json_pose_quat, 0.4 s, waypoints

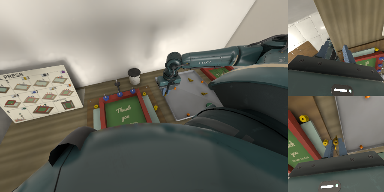R 335 -331 922, 0 -1 -100, -30 -96 1, 17. L 318 350 1037, -1 1 -100, 71 -71 -1, 45. Base. Head -31 53. Camera 93 -38 1365, 52 -31 -80, -51 -86 0
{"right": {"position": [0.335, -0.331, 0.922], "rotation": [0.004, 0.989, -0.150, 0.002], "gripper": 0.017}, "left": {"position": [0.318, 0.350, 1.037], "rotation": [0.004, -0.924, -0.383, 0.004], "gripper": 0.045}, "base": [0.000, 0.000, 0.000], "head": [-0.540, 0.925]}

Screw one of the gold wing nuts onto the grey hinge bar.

{"right": {"position": [0.409, -0.209, 0.946], "rotation": [0.002, 0.999, 0.049, 0.004], "gripper": 0.001}, "left": {"position": [0.318, 0.351, 1.036]}}
